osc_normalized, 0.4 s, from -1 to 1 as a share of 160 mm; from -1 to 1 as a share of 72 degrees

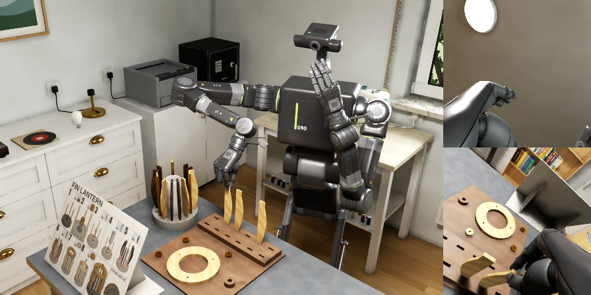R 362 -233 1037, 2 -1 -100, 93 -36 2, 0, tips 15 36 125, 16 54 126, 6 43 74, -10 40 66, -21 39 59. L 221 38 1453, -58 -62 53, -65 -4 -76, 96, tips 15 12 123, 21 -106 124, 4 -106 125, -13 -107 122, -28 -104 102. Base. Camera 1668 295 1885, -83 -35 -44, -39 92 0

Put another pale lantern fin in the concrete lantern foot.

[0.004, -0.001, 0.080, 0.000, 0.000, 0.000, 0.99, 0.001, 0.032, -0.012, 0.006, -0.035, -0.011, 0.002, 0.000, -0.030, 0.000, 0.000, -0.027, 0.006, 0.007, -0.021, 0.000, 0.000, 0.000, 0.000, 0.000, 0.000, -1.00, 0.000, 0.000, 0.000, 0.000, 0.000, 0.000, 0.000, 0.000, 0.000, 0.000, 0.000, 0.000, 0.000, 0.000, 0.000, 0.000, 0.000, 0.000]
